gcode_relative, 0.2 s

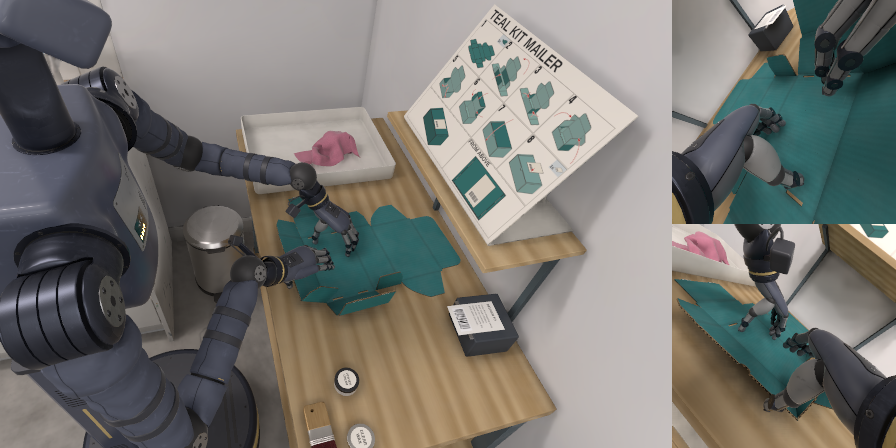R 429 61 64, 30 18 -94, 87 35 35, 90, tips 15 -5 125, 21 99 126, 4 101 125, -12 100 122, -28 101 104. L 529 163 16, -2 -5 -100, -81 58 -2, 80, tips 15 3 124, 21 -94 125, 4 -90 124, -12 -95 122, -28 -96 107. Base. Camera 258 -550 920, 24 64 -73, 96 -27 9

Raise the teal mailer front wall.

T1 G91 G1 X-2.7 Y-1.3 Z-0.5 A2.3 B-6.7 C-0.2 S90.1
T1 M100 (thumb) 0.0 -6.2 -1.0
T1 M100 (middle) 0.0 -0.9 0.0
T1 M100 (little) 0.0 0.6 0.2
T2 G91 G1 X0.0 Y0.0 Z0.0 A0.0 B0.0 C0.0 S80.5
T2 M100 (middle) -0.3 -2.1 -0.2
